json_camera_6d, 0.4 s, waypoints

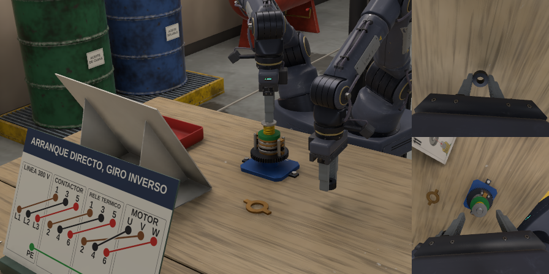R 163 -65 1583, 6 91 41, 14 -41 90, 72. L 286 104 1456, 6 91 41, -55 38 -74, 35. Base. Camera 759, -6 -91 -41
{"right": {"position": [0.163, -0.065, 1.583], "rotation": [-0.989, -0.004, 0.150, 0.138, -0.414, 0.900], "gripper": 0.072}, "left": {"position": [0.286, 0.104, 1.456], "rotation": [0.831, 0.182, -0.526, -0.553, 0.375, -0.744], "gripper": 0.035}, "base": [0.000, 0.000, 0.000]}

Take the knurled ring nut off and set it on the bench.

{"right": {"position": [0.164, -0.065, 1.584], "rotation": [-0.989, -0.003, 0.150, 0.138, -0.413, 0.900], "gripper": 0.072}, "left": {"position": [0.288, 0.138, 1.471], "rotation": [0.773, 0.219, -0.596, -0.632, 0.353, -0.690], "gripper": 0.025}, "base": [0.000, 0.000, 0.000]}
